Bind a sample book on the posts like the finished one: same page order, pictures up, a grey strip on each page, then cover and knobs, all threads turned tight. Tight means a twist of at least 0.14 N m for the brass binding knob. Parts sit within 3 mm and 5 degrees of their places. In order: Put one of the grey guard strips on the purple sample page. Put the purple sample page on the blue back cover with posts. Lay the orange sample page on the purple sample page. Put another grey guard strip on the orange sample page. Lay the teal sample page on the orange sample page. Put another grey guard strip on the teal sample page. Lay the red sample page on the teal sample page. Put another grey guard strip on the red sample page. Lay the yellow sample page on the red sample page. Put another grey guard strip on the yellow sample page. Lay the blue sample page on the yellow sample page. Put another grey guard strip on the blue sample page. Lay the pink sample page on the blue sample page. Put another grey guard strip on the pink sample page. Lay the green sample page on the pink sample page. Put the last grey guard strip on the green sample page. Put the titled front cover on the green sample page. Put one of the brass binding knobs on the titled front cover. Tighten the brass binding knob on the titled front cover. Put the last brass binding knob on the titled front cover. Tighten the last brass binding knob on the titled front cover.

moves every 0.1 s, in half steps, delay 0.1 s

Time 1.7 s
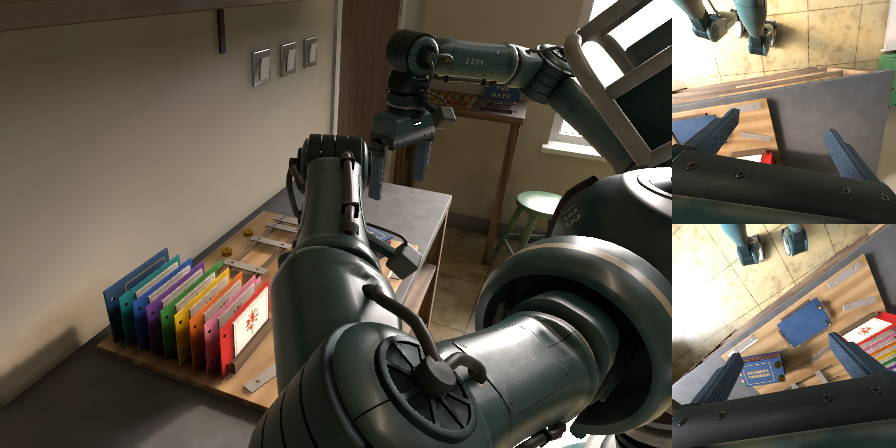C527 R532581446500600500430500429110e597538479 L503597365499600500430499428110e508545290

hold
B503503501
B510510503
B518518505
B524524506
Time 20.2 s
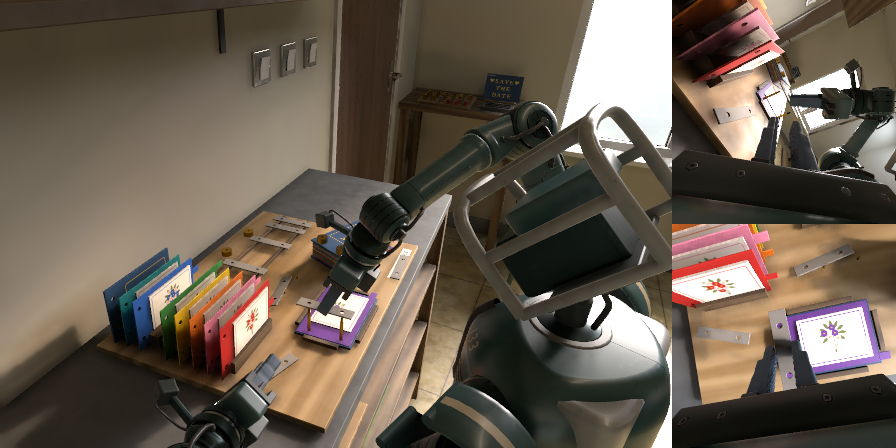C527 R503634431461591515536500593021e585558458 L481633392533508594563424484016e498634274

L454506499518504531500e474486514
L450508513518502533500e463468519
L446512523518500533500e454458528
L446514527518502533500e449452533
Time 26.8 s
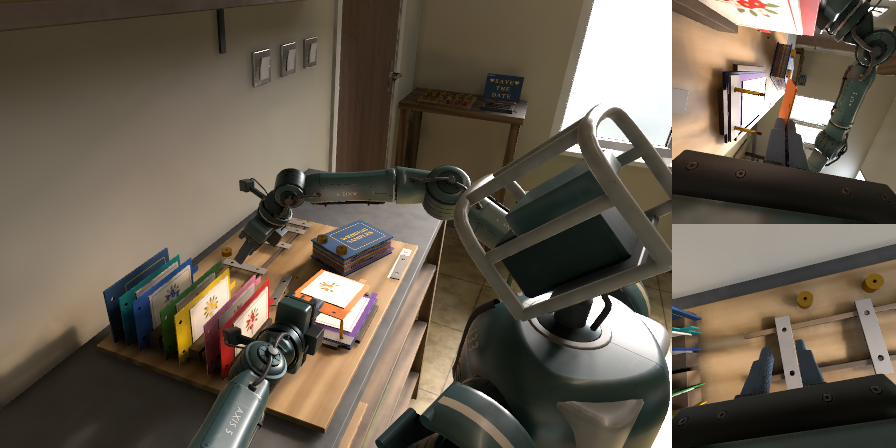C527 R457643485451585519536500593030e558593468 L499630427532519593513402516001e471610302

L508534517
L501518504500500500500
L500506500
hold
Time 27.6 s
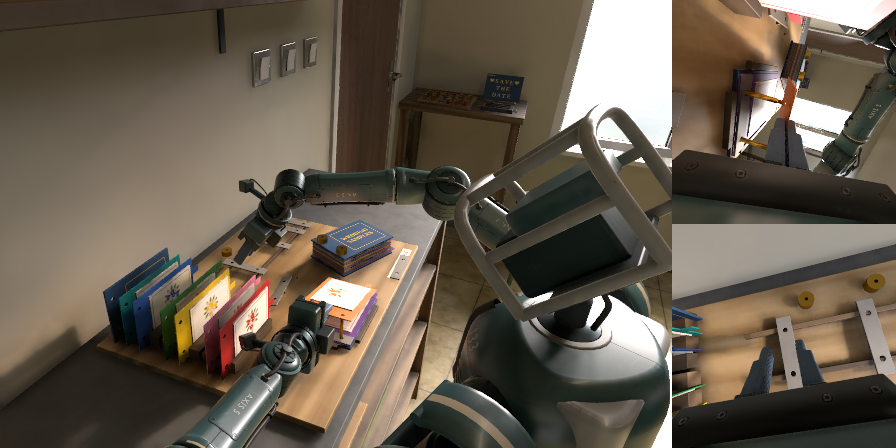C527 R457645485452586519537500593030e558595468 L502637433531521593509402519001e467611311

R502524500 L498514500
R502514500 L498514500
L500514500
L500512500
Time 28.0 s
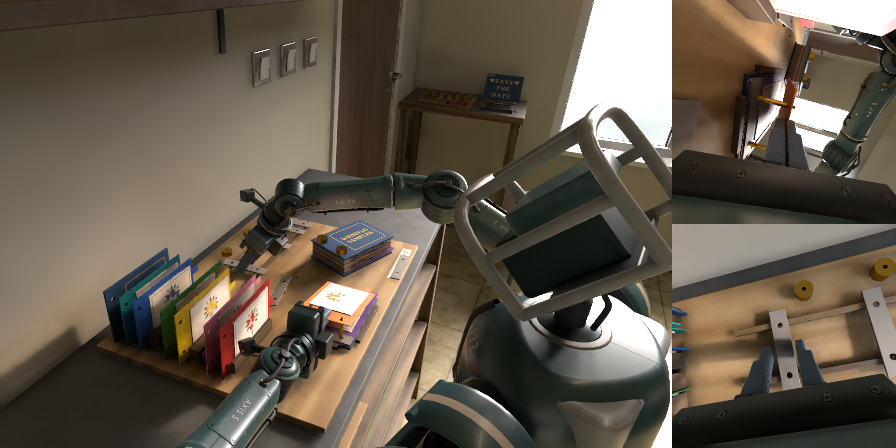C527 R458649485453586518537501593030e558596469 L501640433531521593509402519001e466613311

L498510500
hold
L500502500
hold
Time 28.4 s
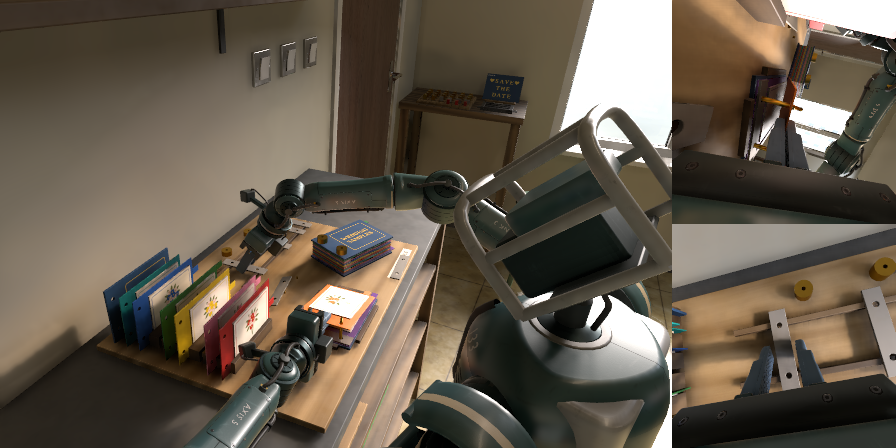C527 R458649485453586518537501593030e558596469 L501642433531521593509402519001e466615311

R500500500500500498470
hold
hold
hold
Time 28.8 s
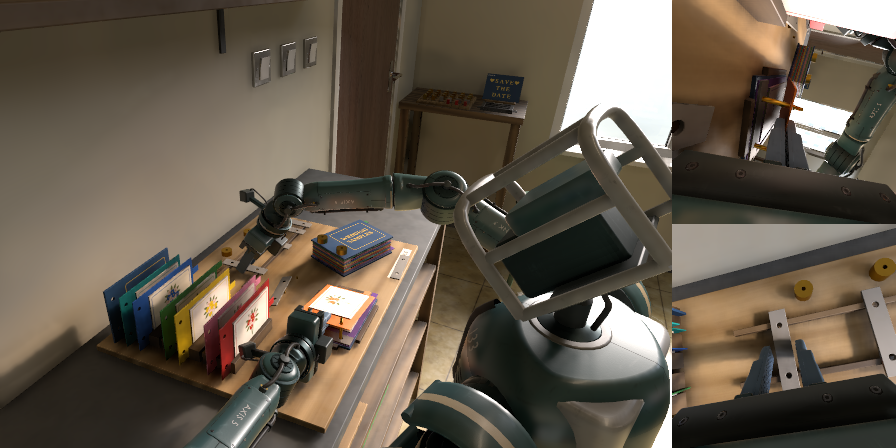C527 R458649485454587518537500593030e558596469 L501642433531521593509402519001e466615311

hold
hold
hold
hold
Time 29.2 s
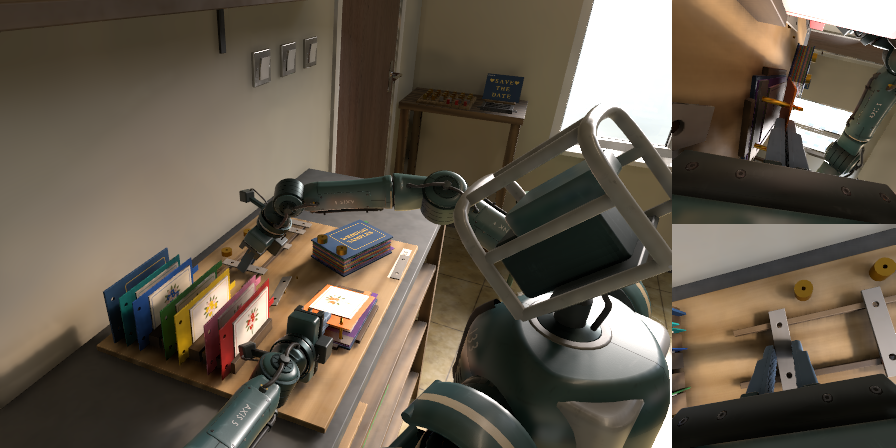C527 R458649485454587518537500593021e558596469 L501642433531521593509402519001e466615311

hold
hold
R500482498 L500500500500500500539
R507462491
R529460464e532444503
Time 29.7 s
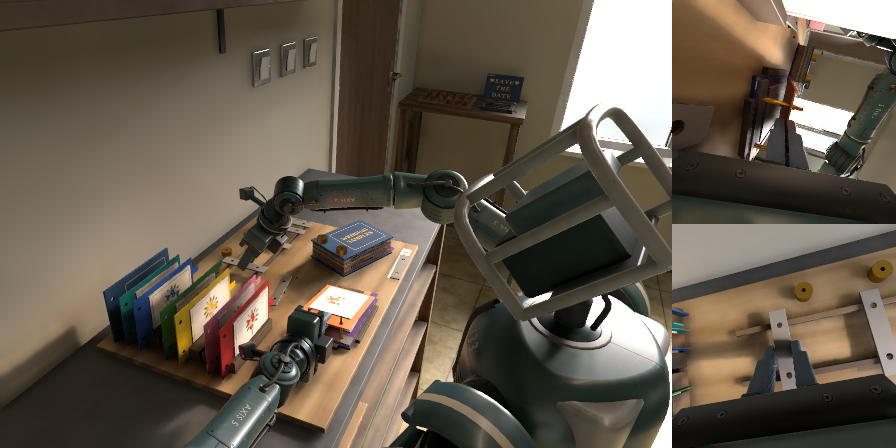C527 R458645485454587518537500593021e559594469 L501642433531521593509402519011e466615311

R553470437500500502500 L500500498
R568478423 L496498487
R570482421500500500500 L492494475
R570484419 L489492466
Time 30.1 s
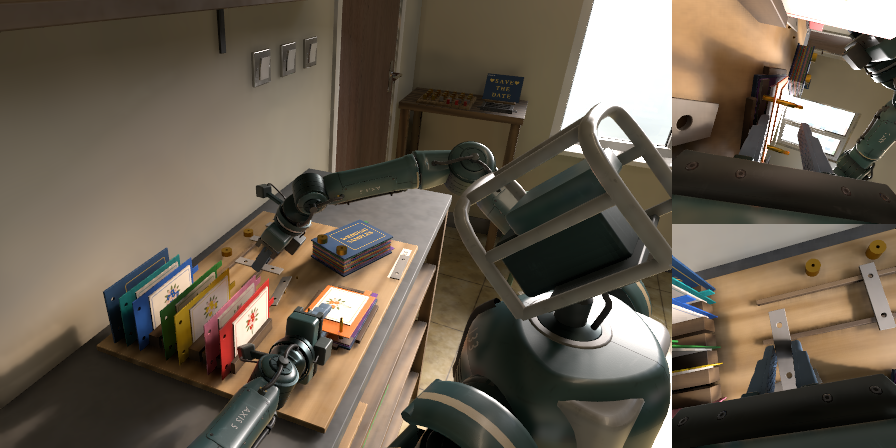C527 R470640471452586519537501593021e567581470 L501642431531521593509402519040e467615310

R570484417 L486490460500500502476
R568484419 L478486444505502509500
R568484419500500500500e541446467 L469484433512504518500
R568484417 L467484433516504527500
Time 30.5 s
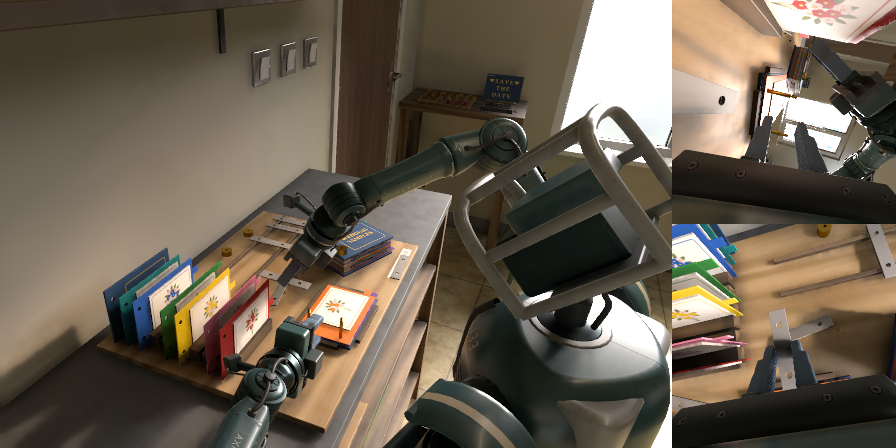C527 R486636451452585519537500593021e580565464 L496639418531519593516402515020e476619293

R568486417 L469484437518506531500
R566486421500498500500 L468486441520506533500
R559488430 L468486443520506533500
R539504451 L468486443520508533500e550526461
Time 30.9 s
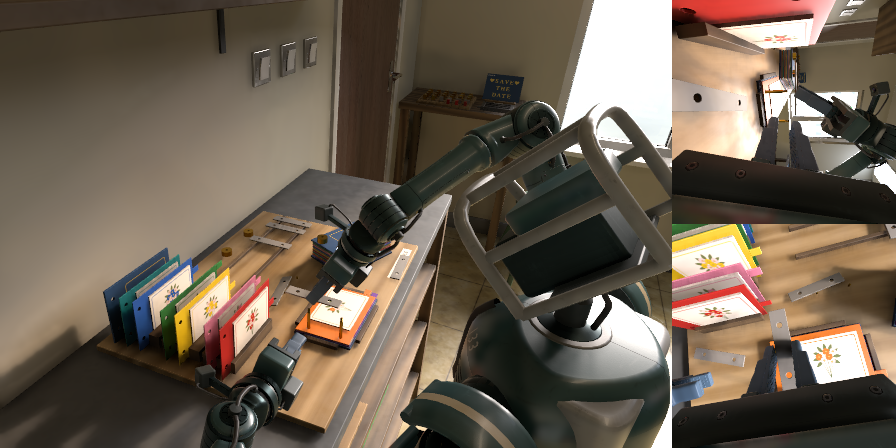C527 R499633436451585519537500593021e586558459 L490636406531515594537407503016e485623283

R520520477 L467486445520508533500
R505518493 L463486448520506533500
L460488454520506531500
R500500500 L450494469520506533500
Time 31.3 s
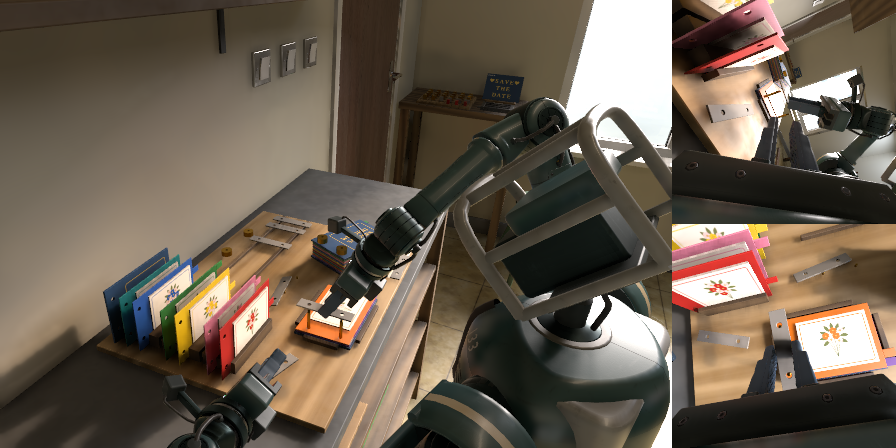C527 R503635431451585519536500593021e588556455 L481633393533508594561422486016e497629274

L437498487520504533500
L422502509518504533500
L409506525518502533500
L402510538518500533500
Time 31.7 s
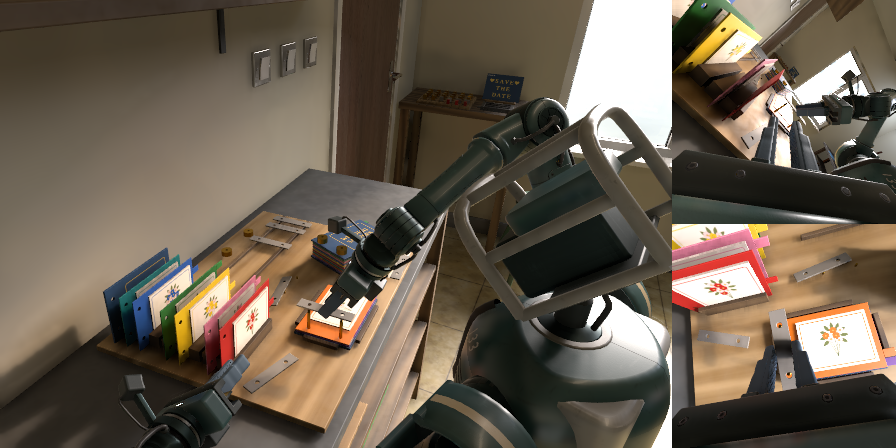C527 R503635431451585519536500593021e588556455 L465633393534504594577442474016e488626280

L399512544518500531500
L400514546516500531500
L398514548516500531500
L398512548518500531500
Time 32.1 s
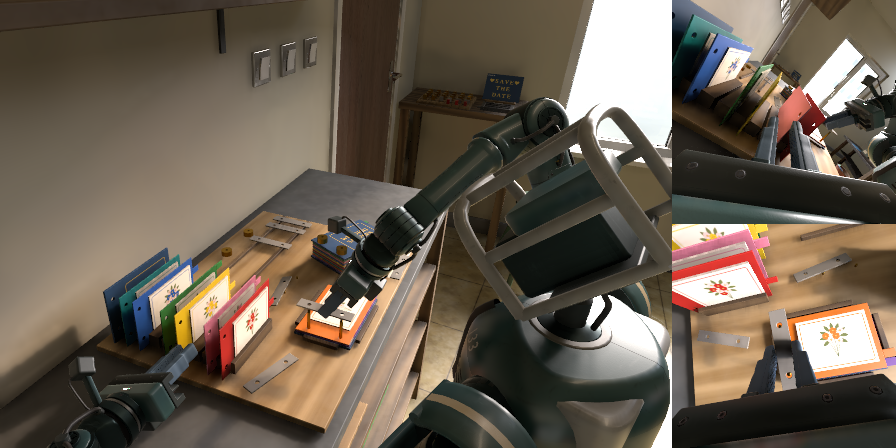C527 R503635431451585519536500593021e588556455 L442636403535501594588465468016e473617298

L398512546518500531500
L405514543516500529500e456508609
L411514540514500526500e463516616
L426510534511500522500
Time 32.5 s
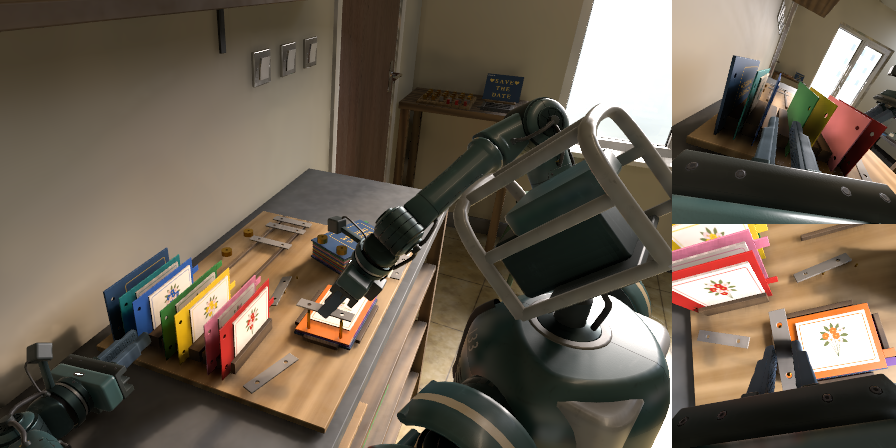C527 R503635431451585519536500593021e588556455 L422638412536497593593490464016e462618322

L441508528508500517500
L463506517507498511500
hold
L496502499
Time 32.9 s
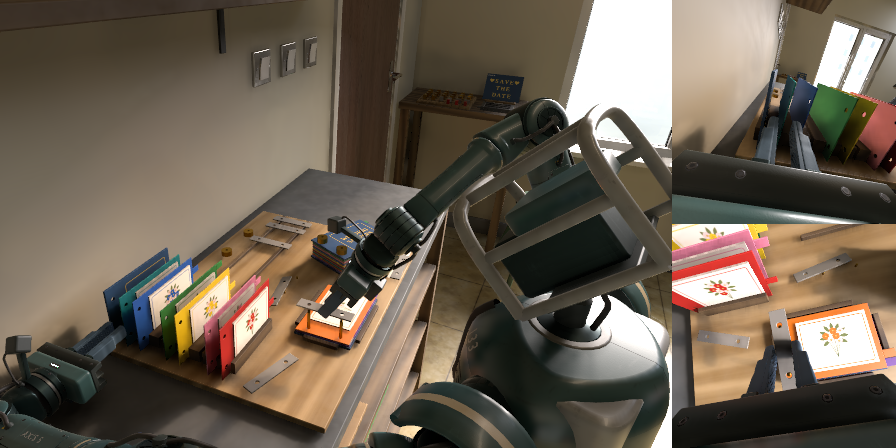C527 R503635431451585519536500593021e588556455 L414639416537496593593500463016e461623336

hold
hold
R500502500502502500500 L503500505
R500504498 L506498513500500502500
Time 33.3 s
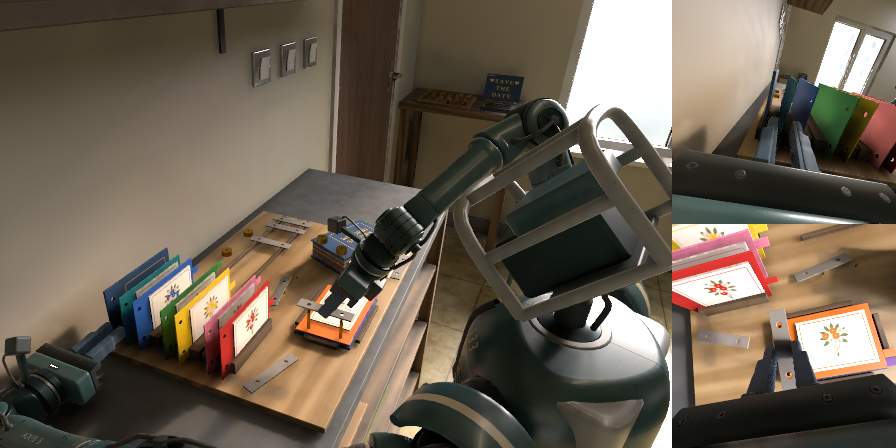C527 R503635431451585520537500593021e588556455 L414640416536496593593500464016e461623336

R500510498502502500500 L509498521
R500514498 L514498530500500502500
R500514500 L514498530500498502500
R500512500 L511498524
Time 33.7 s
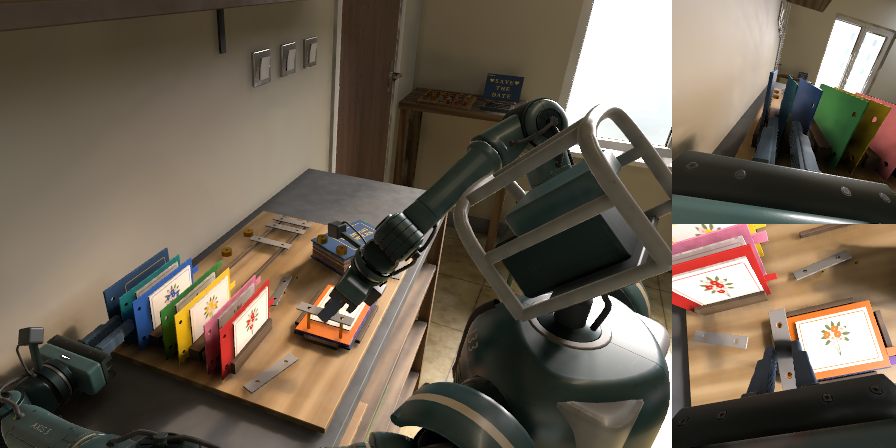C527 R503638431451585521538499593021e586556453 L416639422536497593593501464016e461622336

R500508500e497498493 L506498515500500502500
Re499496496
L500500500
L500502498500500500484
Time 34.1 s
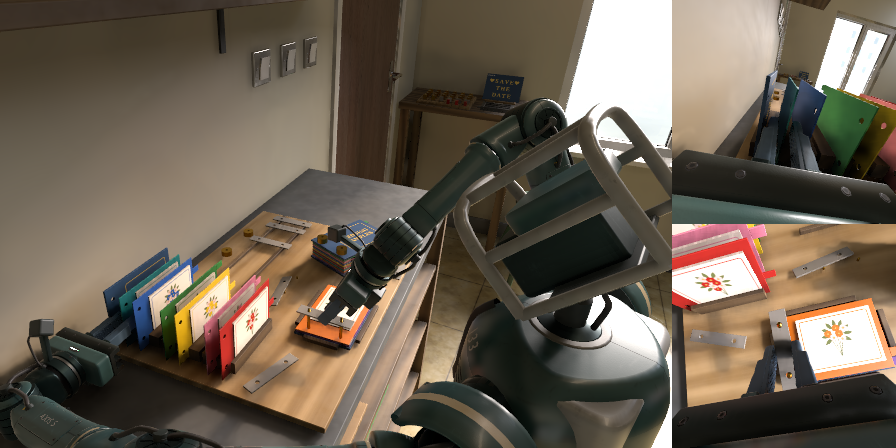C527 R503639431451585521538499593021e586555453 L417639424536497593593502464016e461622337

hold
L500500500
hold
hold
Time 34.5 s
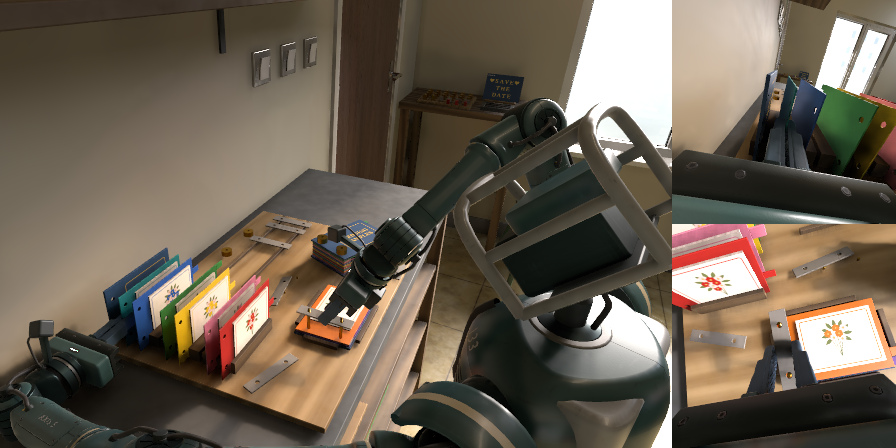C527 R503639431451585521538499593021e586555453 L417639424536497593593502464001e461622337

hold
R500516500 L500480500
R500532500 L500458500
R502538500 L500428500
R502534500 L500406500
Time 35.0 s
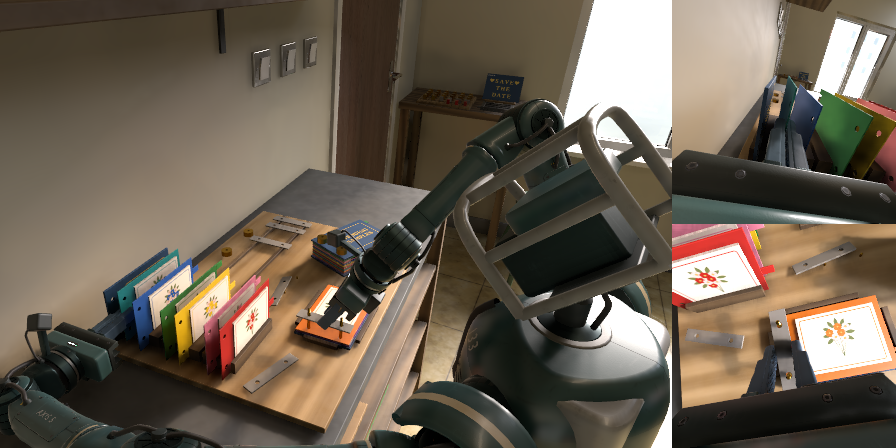C527 R503642431451585521538499593021e584556452 L417635424536497593593502464001e461620336

R500522500 L502394500e505450491
R500508500500500498510 L506398499498500498500e507446491
R500500500498500498505 L526414500493498489500
L548436501489498478500
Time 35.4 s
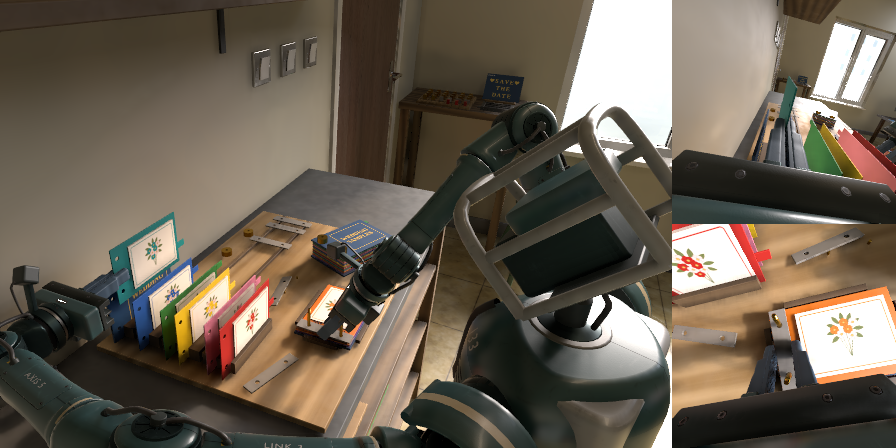C527 R503647431451585521538499593023e582557451 L417613424536498593593501464001e462609334

L567468499486498472500
R500496500 L577494501486498470500
R500480500 L581508501484498469500
R500458502502500500504 L581508501482498467500
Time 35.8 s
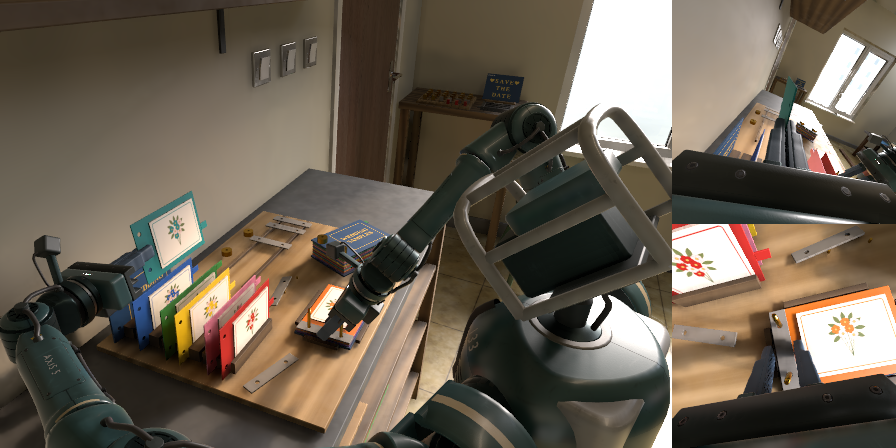C527 R503647431452585520538499593026e582557452 L431605424533499594592480467001e465603320

R507436511502496500500e542490518 L581506499482498467500
R515426524500490500500e557494538 L581508499484498467500e514510456
R531452551500478500500 L579508501484498469500e511516465
R546488577500468498500 L579508501482500469500
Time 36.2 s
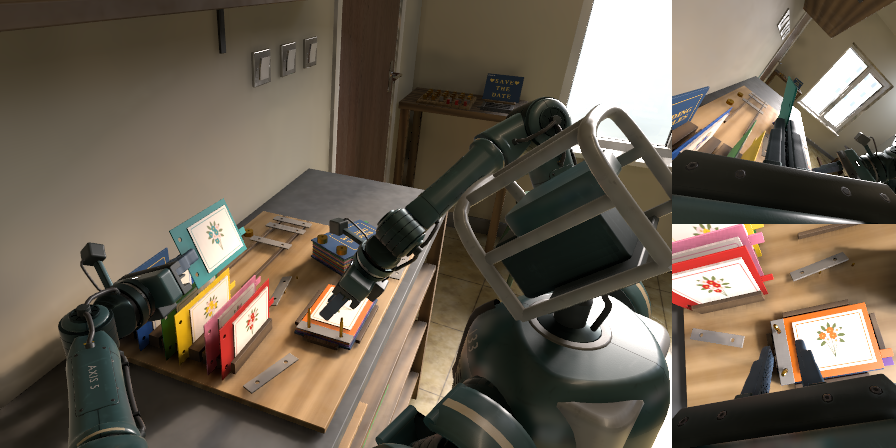C527 R505634433451585519534499594030e590556456 L448607425531503595585454473001e469604308

R554506589501464496500 L581506501482500467500
R554506591503462496500 L581506501482498467500
R554506589503462496500 L579508501482498467500e509508479
R554508589501462496500 L579508501484498467500e506512485
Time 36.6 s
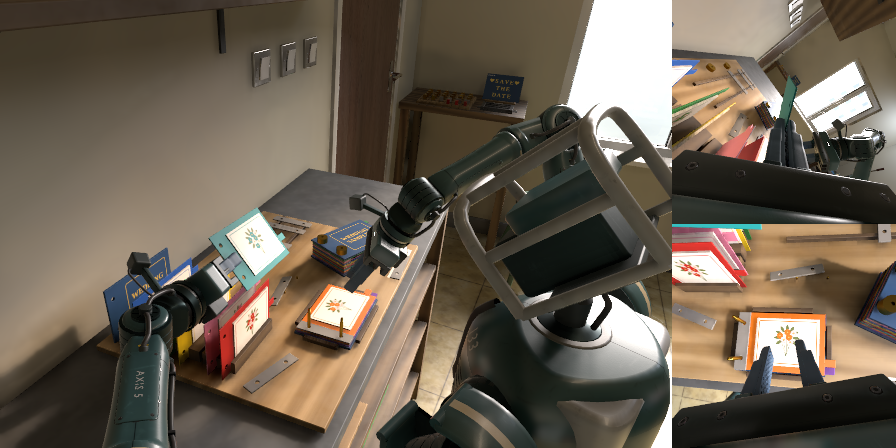C527 R516633451449586506509498600030e609566478 L465608425531507595571432482001e472604302

R554508589503464496500 L577508501484498467500e506504487
R554506589502464498500 L579506499482498467500e507494491
R549506580502462498500 L579508499482498467500
R544506571503462496500 L577510501482498467500
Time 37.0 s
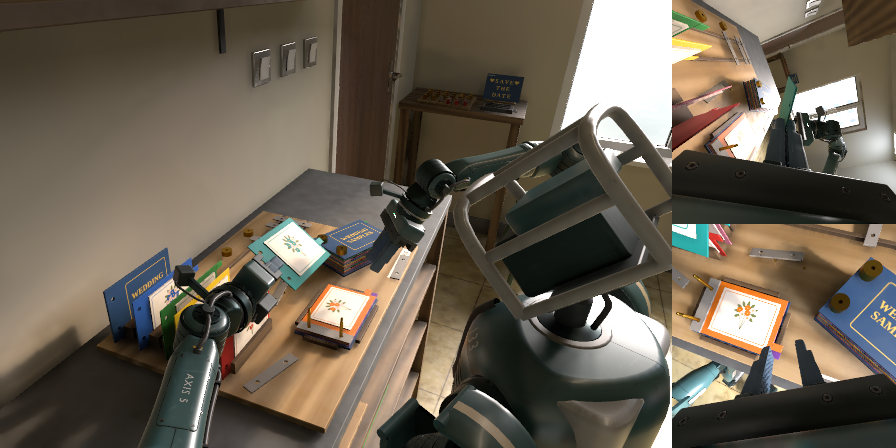C527 R529635473451587491478498598030e631587492 L485610426532511594549413494001e474604299

R536504558503462496500e527532510 L570520504482496469500
R530502545503462496500 L561534509482496469500
R524504532503462496500 L542558518484496467500
R517502523503462496500 L523578525484494469500
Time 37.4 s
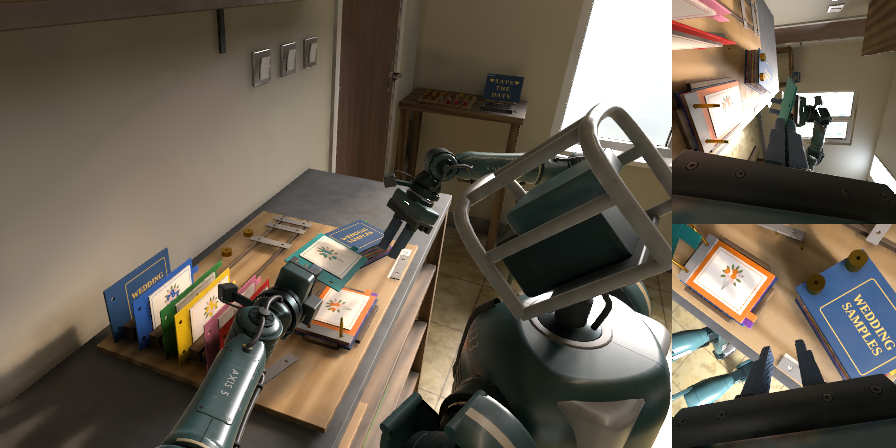C527 R537636484458588479451497587030e635593494 L499615427532515593527404506001e473601303

R514502518503462496500 L510584526486494474500
R514502518503464496500 L505578521489496480500
R514502518501464496500 L500562514493498489500
R516502518501462496500 L499540506
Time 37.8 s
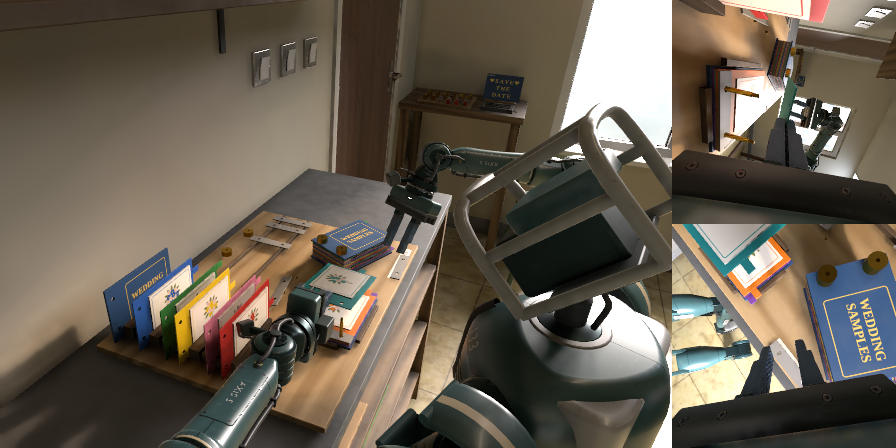C527 R540637489467589469429498570030e631595495 L501633433531519593509402517001e467610310

R516502518502462498500 L500520500500500498500
R516502516502464498500
R516512516501464496500e479498503
R516522518501466496500
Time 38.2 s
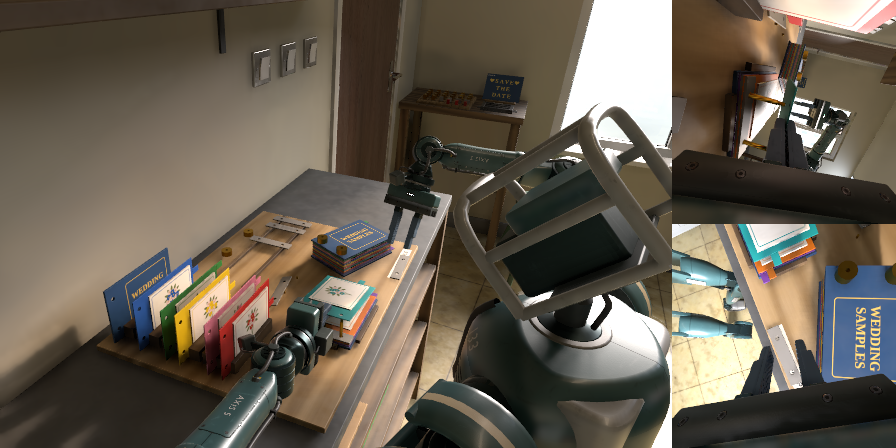C527 R544637492479590462412499547030e627596496 L501637433532518593508402517001e467613310

R510534512502476498500
R505540505
R502526502500498500500
hold
